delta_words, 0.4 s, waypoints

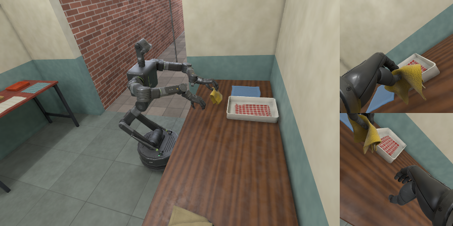R 117 845 1215, 10 100 2, 98 -9 -18, 53, tips 15 13 124, 21 81 126, 4 81 125, -13 81 121, -28 83 109. L 285 803 1385, 57 77 -29, -70 64 32, 4, tips 15 -36 125, 21 -55 127, 4 -55 126, -12 -48 120, -27 -49 110. Base. Camera 986, -8 58 81, 99 13 0

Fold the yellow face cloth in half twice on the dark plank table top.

R right 0 open 1t500500500i500500500m500499500r500499500l500500499 L right 21 up 16 near 9 tipaway 5 tipleft 11 close 4t505464482i498525488m501512494r500502499l500501500
